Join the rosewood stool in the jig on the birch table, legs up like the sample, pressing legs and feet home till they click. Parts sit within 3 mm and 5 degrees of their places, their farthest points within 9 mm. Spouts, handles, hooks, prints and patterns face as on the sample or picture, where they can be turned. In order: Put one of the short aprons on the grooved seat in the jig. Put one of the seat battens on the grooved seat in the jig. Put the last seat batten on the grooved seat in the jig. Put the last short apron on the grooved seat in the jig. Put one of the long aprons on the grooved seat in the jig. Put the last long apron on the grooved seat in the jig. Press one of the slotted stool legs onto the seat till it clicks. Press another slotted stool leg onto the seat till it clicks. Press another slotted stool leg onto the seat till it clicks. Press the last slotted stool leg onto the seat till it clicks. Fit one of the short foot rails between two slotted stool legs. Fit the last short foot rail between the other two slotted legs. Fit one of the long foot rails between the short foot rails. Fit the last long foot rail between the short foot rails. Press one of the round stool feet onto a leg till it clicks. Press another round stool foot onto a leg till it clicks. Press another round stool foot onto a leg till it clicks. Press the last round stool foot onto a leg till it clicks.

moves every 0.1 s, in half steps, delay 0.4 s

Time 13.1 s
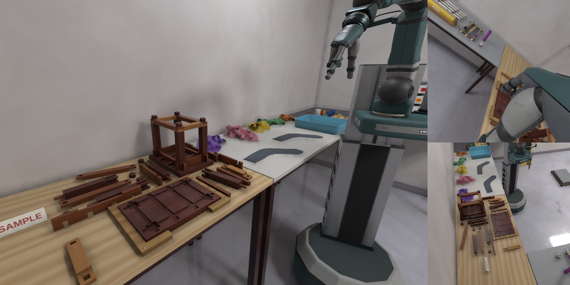C520 R590504408501600499415500447072t515488623i516605624m506544574e684437471

B465500505
B470500505
B474500504
B479500503
B484500503
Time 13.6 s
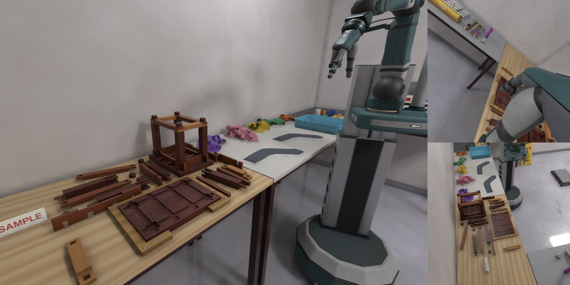C520 R601504427500600499416500446072t515488623i516605624m506544574e694437493

B489500502
B494500501
hold
hold
hold
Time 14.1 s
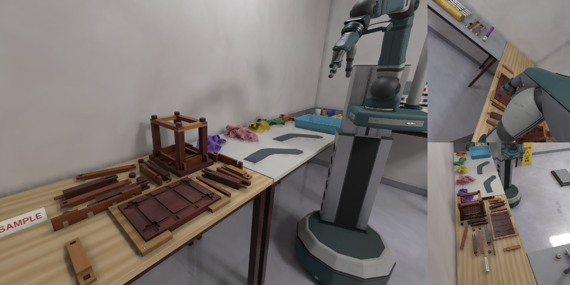C520 R606504437501600499417500445072t515488623i516605624m506544574e699437505

hold
hold
R492506505t500510501i499490501
R485516510502502501500t500512501i499489501
R470530519502502504500t500514501i500487501
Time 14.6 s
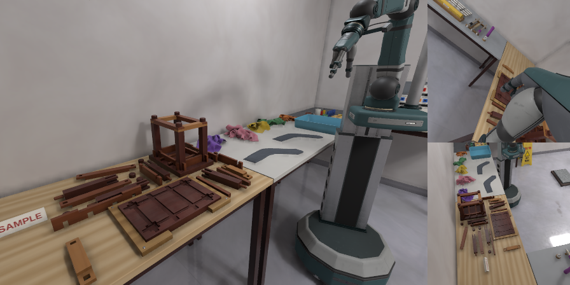C520 R606504437501600499417500445072t515488623i516605624m506544574e700437506

R456544530503502507500t500512500i500487500
R444558539505502508500t500513500i500487500
R436566543506502509500t500513500i500488500
R430570547508500510500t500512500i500488500
R429572548508500510500t500511500i500488500
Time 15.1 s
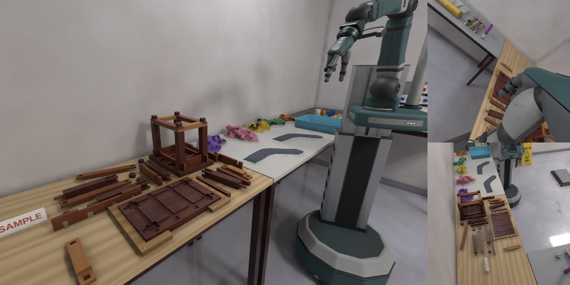C520 R602508440499600500416499445052t515501624i515592625m506544574e698437505

R431572549510498511500t500509500i500488500
R431570549510498511500t500509500i500495500
R430570547512496512500t500508500i500495500
R430570547512496512500t500501499i500496499
R432572548512496512500t500503500i500497500
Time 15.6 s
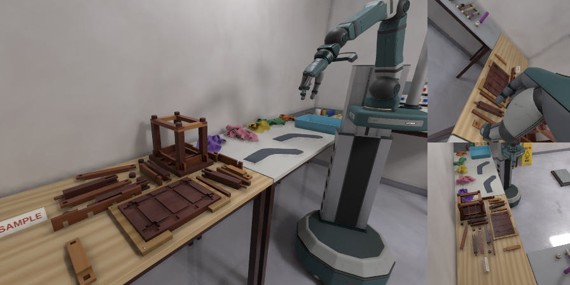C520 R585525451492599507416497446024t515519624i515573625m506544574e687439501

R432570548512496512500t500503499i500496499
R432570548513494513500t500502500i500500501
R430570547514494511500t500503499i500496499
R432572548514494511500t500498500i500501500
R432572548514494511500t500500501
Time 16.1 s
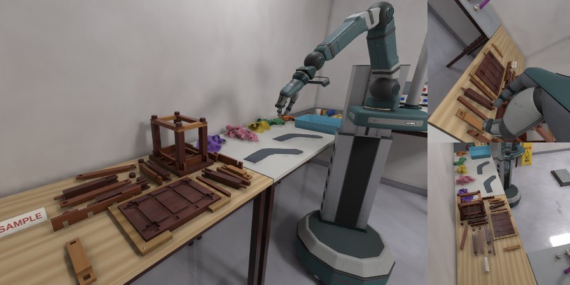C520 R567544463482597516418495443014t515526624i515566625m506544574e671446498

R433570546513494510500
R431570545513494510500
R431570545514494508500
R432572548514494508500
R432572548514494508500
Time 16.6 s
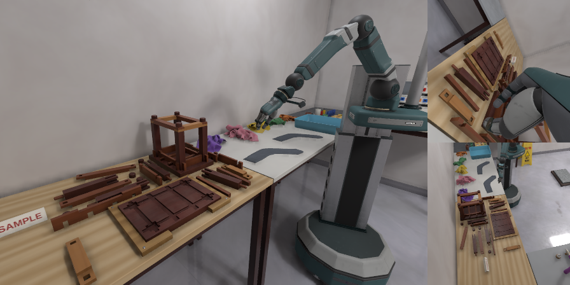C520 R549562475472592527422495437012t515527624i516565625m506544574e653458498

R431572545514494508500
R432570543511496509500
R435572542511496509500
R446568535510496506500
R458562526509498505500
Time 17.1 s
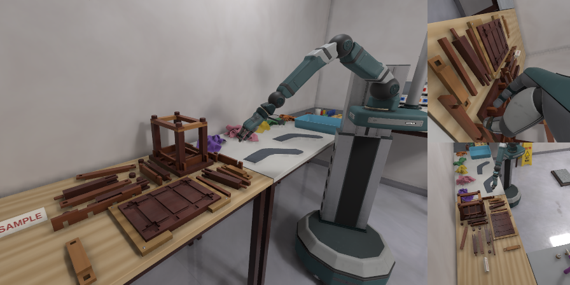C520 R531581487465586536426498433011t515528625i516565625m506544574e637475500

R476546513
R490530505
R497514501
hold
hold
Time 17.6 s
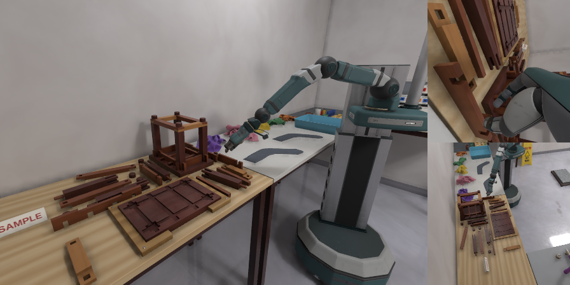C520 R517598497460581542427500431011t515528625i516565625m506544574e627497503

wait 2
R501506498
R501514498
R499526497
R499534497
R500530500
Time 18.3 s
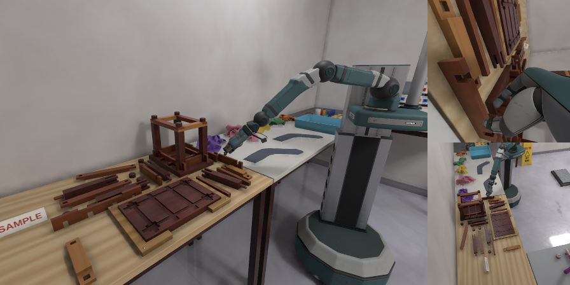C520 R516601497459581543427500431011t515528625i516565625m506544574e626502503

R500520500
R500510500
hold
hold
Rt500506500i500496501
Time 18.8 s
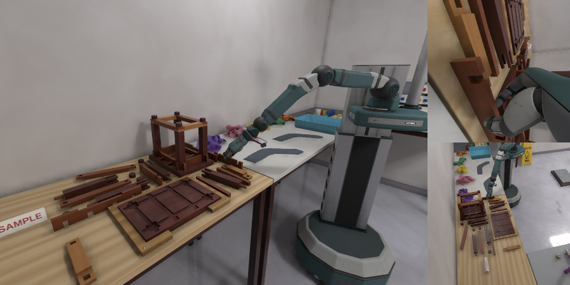C520 R516607497460581542427500431011t515528625i516565625m506544574e624507503

Ri501492501
Rt500506499i500495500
Ri500497499
Rt500507498i500494498m500500499
Rt500511497i501489497m500500497
Rt501514496i502486496
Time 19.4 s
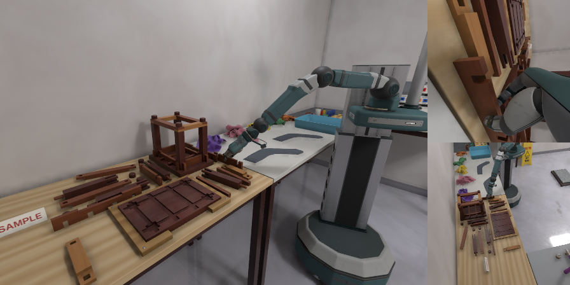C520 R516608497459581542427500431006t515532625i516562626m506544574e624508503

Rm500500497
Rm500500497
Rm500500497
Rm500500497
R500498500
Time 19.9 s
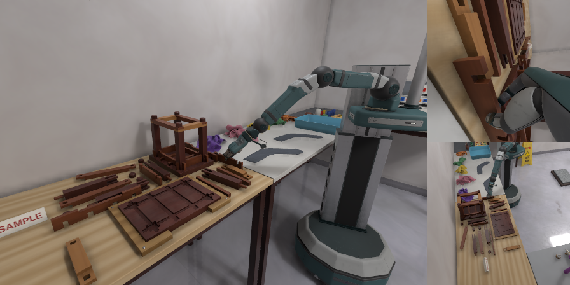C520 R516608497459581542427500431000t515536624i516558625m506544572e624508503

R500490500t501512496i502488495m500500497
R501480498
R505462491500498500500i502489496m500500497
R509448482501496498500
R516440463501494498500t501513496i502488496m500500497
R523442446500492500500
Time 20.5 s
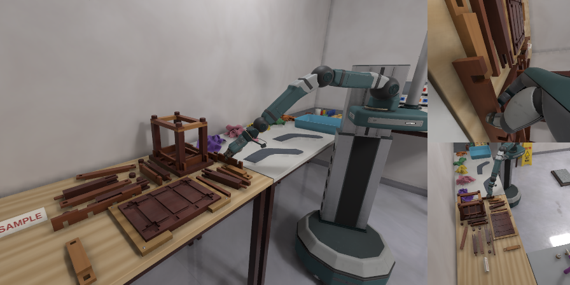C520 R516607497459581542427500431000t515536624i516557625m506544567e624507503

R529448433500490500500
R532456428500488500500
R532470424500488500500
R532484419500486500500
R533498417500486500500
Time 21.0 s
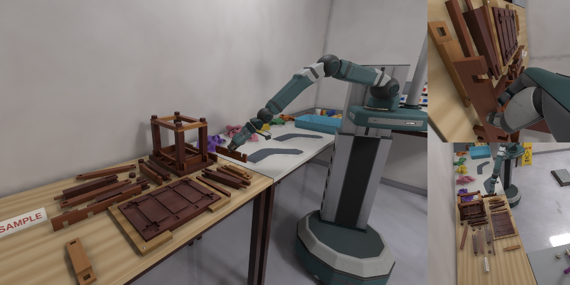C520 R520594488457581541431500428000t515536624i516558625m506544563e628496500

R535506418500486500500
R533514426498488499500
R526514438498490499500
R517512456
R512508472500496500500
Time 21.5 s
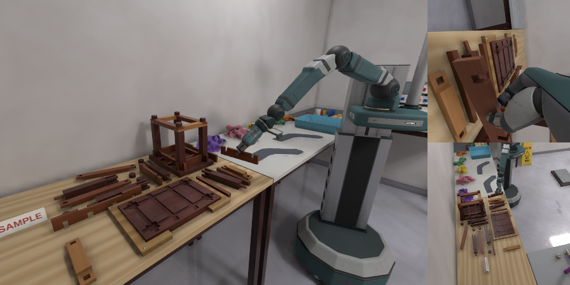C520 R528589468453581536440500420000t515536624i516558625m506544563e632487492

hold
R503500495500498500500
hold
hold
R509500485500498500500
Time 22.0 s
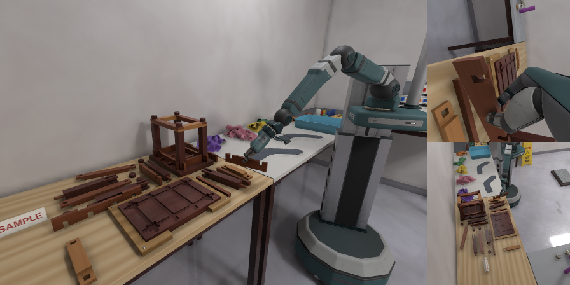C520 R533592456451581532445500416000t515536624i516558625m506544563e634488486

R516500470500496500500
R520500463497494501500
R518498466
R513498478500496500500
R505500491500498500500
hold
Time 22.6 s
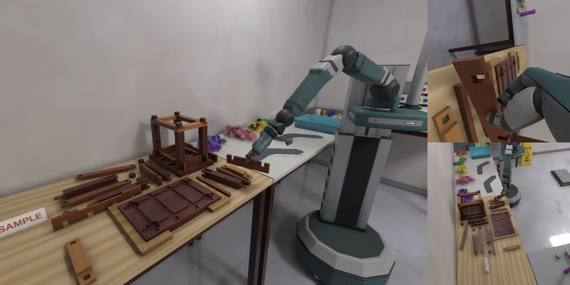C520 R535592452450581531447500415000t515536624i516558625m506544563e635488485

R500500500
hold
B504500498
B512500493
B524500486
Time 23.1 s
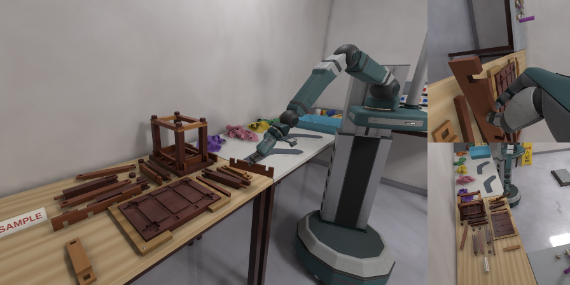C520 R537592448449581529449499414000t515536624i516558625m506544563e636487483

B535499479
R498502499 B545499472
B554498468
R499500502 B561498465
B566498461
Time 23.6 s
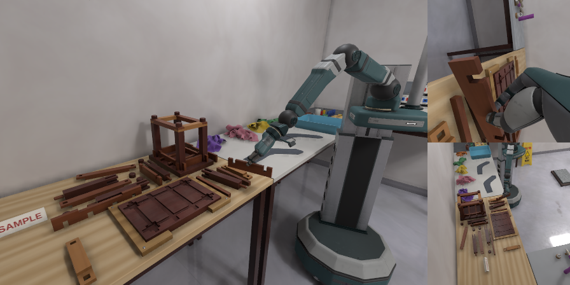C520 R534592447449581530447499415000t515536624i516558625m506544563e633487480

B569497460
B570497458
B570497460
B567498462
B562498464
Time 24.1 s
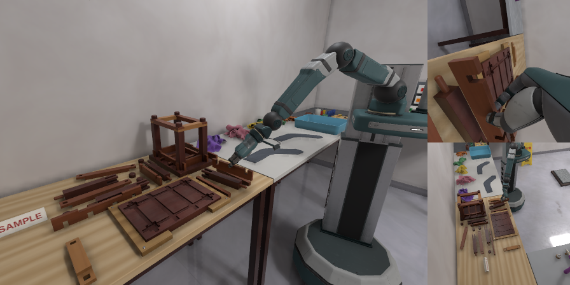C520 R514592443453581536438499422000t515536624i516558625m506544563e616487464

B555498467
B546498472
B537499479
R502498501 B526499486
R501498498 B515499492
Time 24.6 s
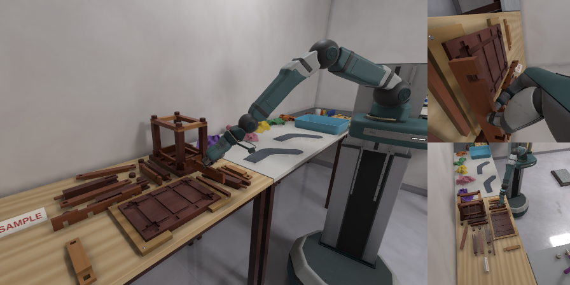C520 R488592441459581542427499432000t515536624i516558625m506544563e593487448

hold
hold
hold
hold
hold
